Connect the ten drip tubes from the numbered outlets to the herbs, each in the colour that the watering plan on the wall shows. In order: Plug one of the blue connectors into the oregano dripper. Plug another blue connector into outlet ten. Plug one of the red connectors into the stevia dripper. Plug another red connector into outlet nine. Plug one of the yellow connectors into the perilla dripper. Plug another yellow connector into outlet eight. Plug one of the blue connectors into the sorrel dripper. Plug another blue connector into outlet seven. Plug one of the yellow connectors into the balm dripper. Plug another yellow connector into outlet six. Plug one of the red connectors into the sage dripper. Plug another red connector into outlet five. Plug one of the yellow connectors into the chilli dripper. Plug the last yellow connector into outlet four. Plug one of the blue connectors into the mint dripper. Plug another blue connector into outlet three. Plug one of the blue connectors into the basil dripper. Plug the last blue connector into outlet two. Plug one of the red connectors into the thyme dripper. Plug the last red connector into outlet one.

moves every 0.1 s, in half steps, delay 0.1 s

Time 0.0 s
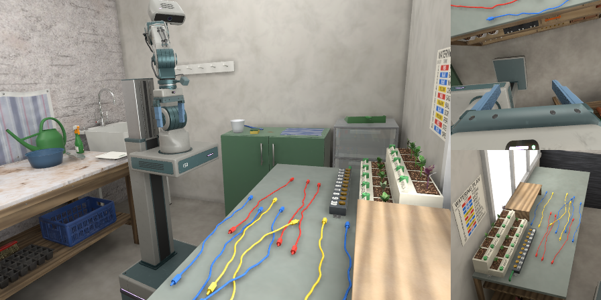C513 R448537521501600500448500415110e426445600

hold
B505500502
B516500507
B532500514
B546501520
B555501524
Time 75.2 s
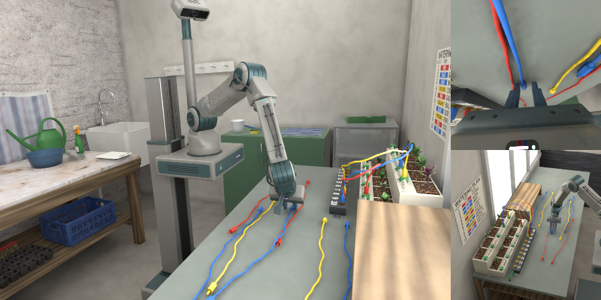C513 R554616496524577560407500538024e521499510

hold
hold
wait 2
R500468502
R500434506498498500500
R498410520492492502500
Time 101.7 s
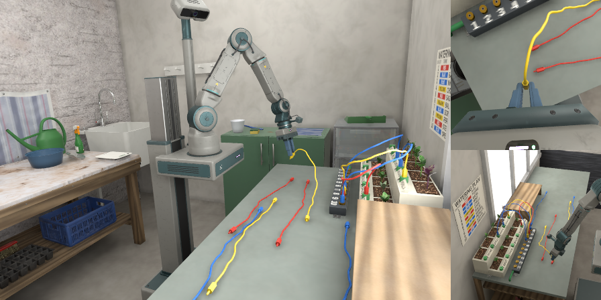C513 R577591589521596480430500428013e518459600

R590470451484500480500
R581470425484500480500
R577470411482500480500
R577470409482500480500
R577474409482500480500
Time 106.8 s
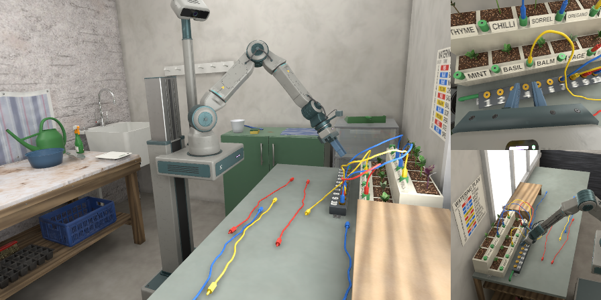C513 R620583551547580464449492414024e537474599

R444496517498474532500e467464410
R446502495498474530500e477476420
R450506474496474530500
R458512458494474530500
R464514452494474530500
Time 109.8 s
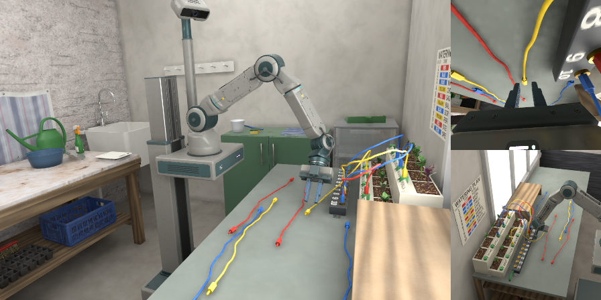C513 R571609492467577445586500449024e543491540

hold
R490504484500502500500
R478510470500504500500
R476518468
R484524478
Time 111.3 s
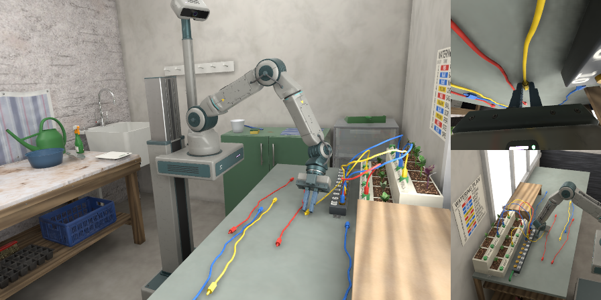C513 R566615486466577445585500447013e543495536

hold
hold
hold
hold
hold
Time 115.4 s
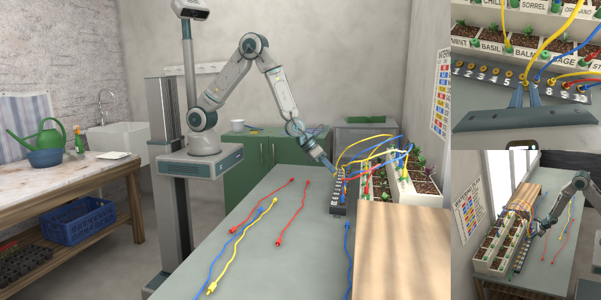C513 R604594527566574487484496401012e529470551

R546530504500514474500
R544534496500508484500
R528522494
R510508498
hold
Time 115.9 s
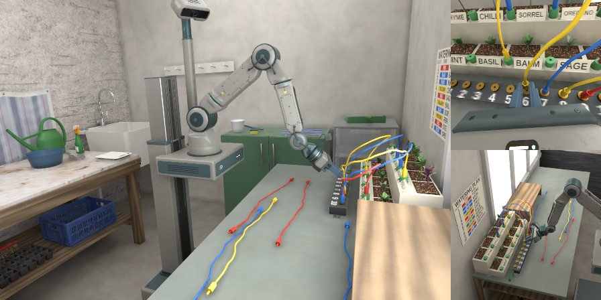C513 R614600527576562481476500403012e541481553

hold
hold
hold
hold
hold
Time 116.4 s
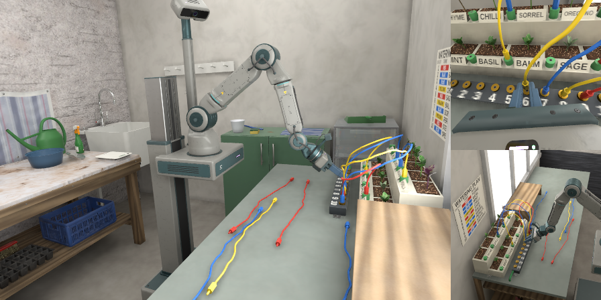C513 R614600527576563481476500403012e541481553

hold
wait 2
R500504500
R500508498
R500512498
R500514498
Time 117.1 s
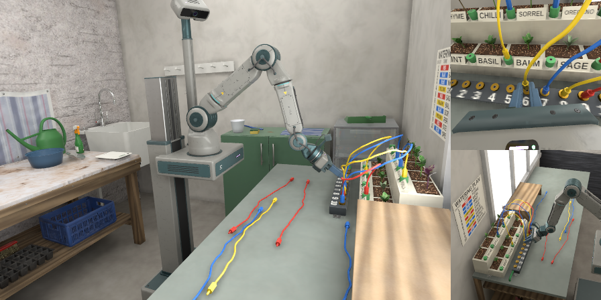C513 R614601527576563481476500403012e542482553

R500520500
R500524500500500502500
R500528500
R500532500500500506500
R498530500
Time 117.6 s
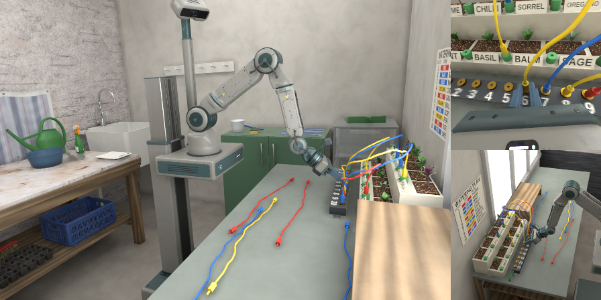C513 R614605527576562481476500403012e544485552

R498518500
R498510500502500502500
R498502500
R498498500500500500500
R498496500
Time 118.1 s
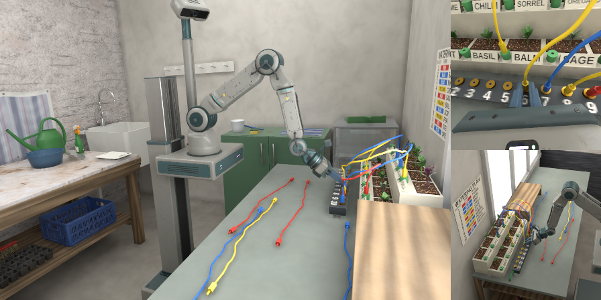C513 R614606527576562481476500403012e545486552

R498494500
hold
hold
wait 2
R498496500
R498498500500500500512
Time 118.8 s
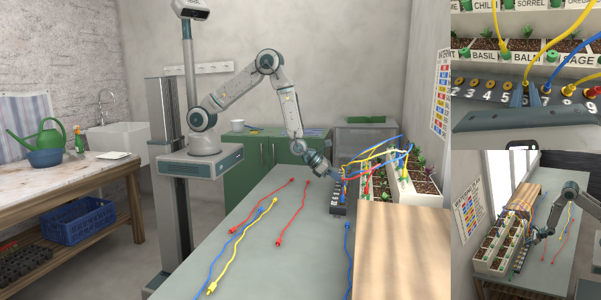C513 R614606527576562481476500403012e545486552

hold
hold
hold
R496498502
R478482508502502502500
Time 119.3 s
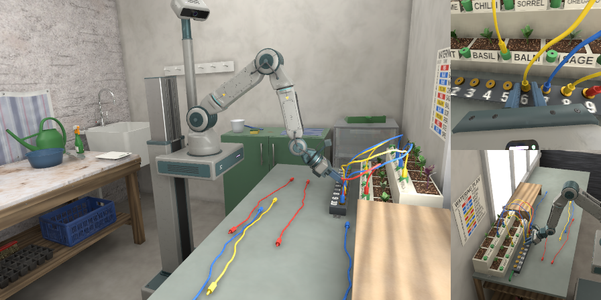C513 R614606527576562481476500403024e544486552

R458466512504506504500
R456464514508514512500
R468478512512520522500
R478488510516524526500
R480490510520524526500
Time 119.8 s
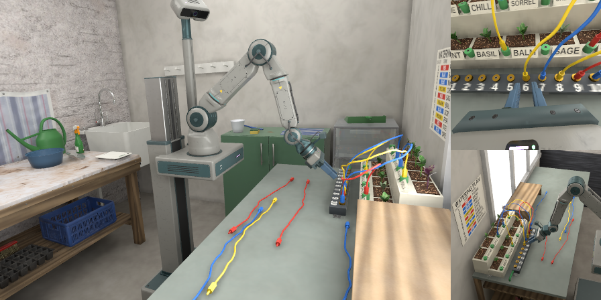C513 R606599530566571478465504406024e538476557

R480490512522524522500
R480492512524524520500
R480496512526524518500
R482496512528524516500
R482498514528524514500
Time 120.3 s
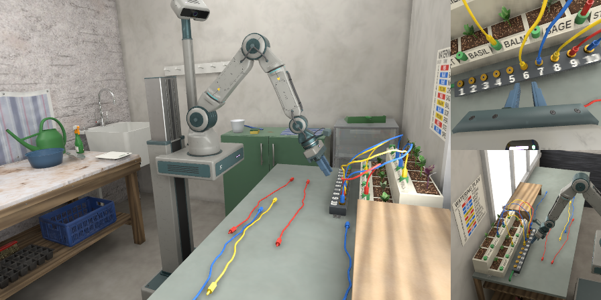C513 R600597534548586483444515418024e532470558

R482498516528524514500
R482498516528526512500
R482498516528526510500
R484500516526526510500
R484500516526528512500
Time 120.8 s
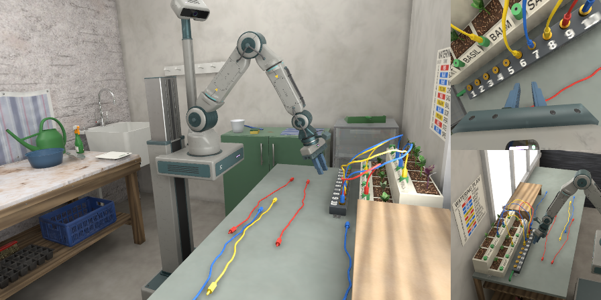C513 R596597538536593497426527439024e528469551

R486502518524528512500
R484502516524528512500
R484502516524528514500
R484502516524530514500
R486504518522528514500
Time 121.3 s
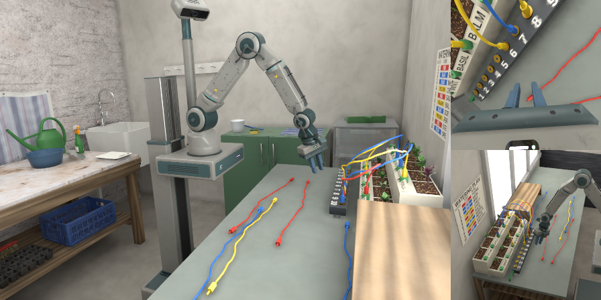C513 R592597542527596510410529467024e526469548

R484506518522528516500
R484506518524528516500
R486506518526526516500
R486506516526526516500
R486508518526526516500
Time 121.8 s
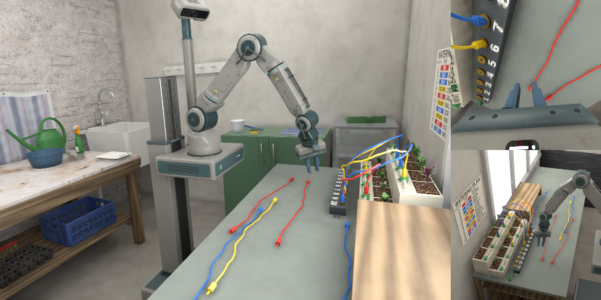C513 R588599547518595525402520496024e527471546

R486510518526524514500
R486510518528524512500
R488512518530524510500
R488516518530524508500
R490518516530524504500
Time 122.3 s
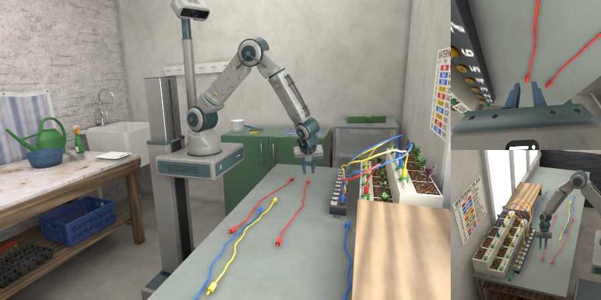C513 R585602552516588545403507521024e528476538

R492522514530524502500
R496528512524520500500
R500534510518516498500
R502524506
hold
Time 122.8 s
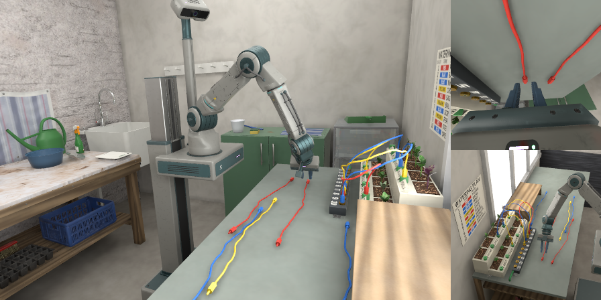C513 R584609555525577559408500539024e526486524

R500500500500500500500
hold
R500500502
R508504518
R516510536
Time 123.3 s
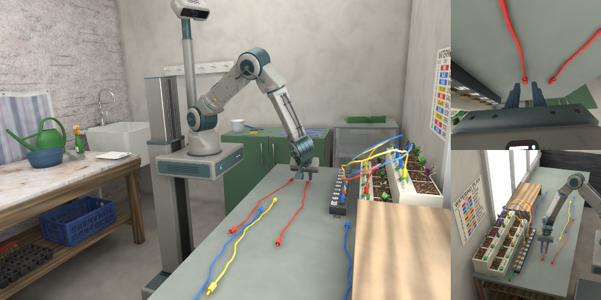C513 R584609556525577559408500539024e526487523

R516520536
R512526526
R506524512
R502520504
R500510500
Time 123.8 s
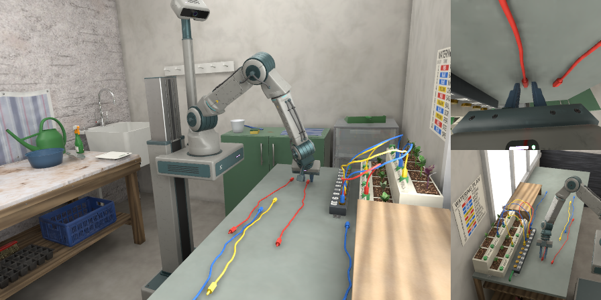C513 R587615562525577559408500539024e531492524

hold
R500500500
R500500500500502500476
hold
hold
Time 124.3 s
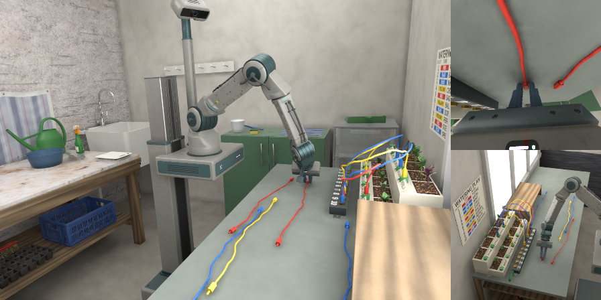C513 R587616562525577559408500540013e531493523

R500500500
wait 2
R500470500498498500500
R500442498494494502500
R504424494484488506500
R508426492474484510500
